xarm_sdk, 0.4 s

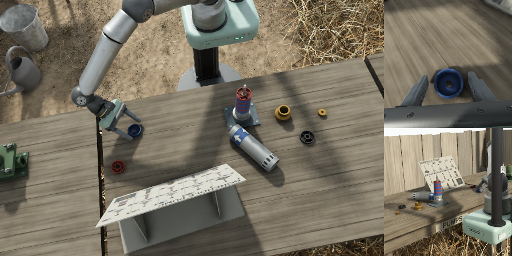R 498 -384 25, 35 61 -71, 87 -50 0, 69. Base. Camera 1102 -170 1124, -45 1 -89, 17 98 -8
arm.set_servo_cartesian([498.0, -384.3, 24.8, 180.0, -45.1, 60.1])
arm.set_gripper_position(537)
base.move(0.0, 0.0, 0.0)

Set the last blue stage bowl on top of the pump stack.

arm.set_servo_cartesian([498.1, -384.3, 19.9, 179.9, -45.0, 60.1])
base.move(0.0, 0.2, 0.0)
